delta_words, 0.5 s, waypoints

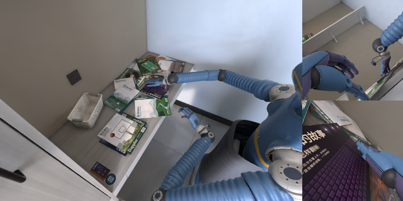R 41 928 969, -18 98 11, -84 -21 50, 33, tips 62 120 84, 27 162 110, 4 175 114, -19 163 112. L 226 847 632, -59 41 70, 27 91 -31, 52, tips 15 -8 144, 23 -75 142, 6 -75 142, -11 -76 137. Camera 1643, -1 74 67, 100 1 0

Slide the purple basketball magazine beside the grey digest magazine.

R up 2 tipright 1 close 2t500500500i500499501m500496505r500500501 L right 0 tipaway 0 close 1t500500499
